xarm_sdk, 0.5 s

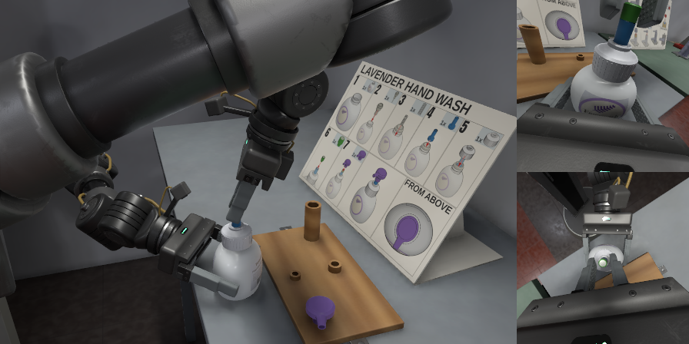R 436 -131 146, -31 22 -92, 58 81 0, 25. L 439 -135 37, 62 -74 -26, -77 -64 0, 95. Base. Camera 145 -658 500, 48 76 -44, 85 -53 -1
right.set_servo_cartesian([435.6, -130.5, 145.9, -179.9, -22.5, 144.5])
right.set_gripper_position(195)
left.set_servo_cartesian([439.2, -135.3, 37.3, 179.9, -75.1, -49.8])
left.set_gripper_position(733)
base.move(0.0, 0.0, 0.0)

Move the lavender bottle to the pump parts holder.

right.set_servo_cartesian([437.6, -138.2, 176.8, -179.9, -21.5, 149.1])
right.set_gripper_position(419)
left.set_servo_cartesian([439.4, -135.3, 36.9, 179.8, -75.1, -49.8])
left.set_gripper_position(632)
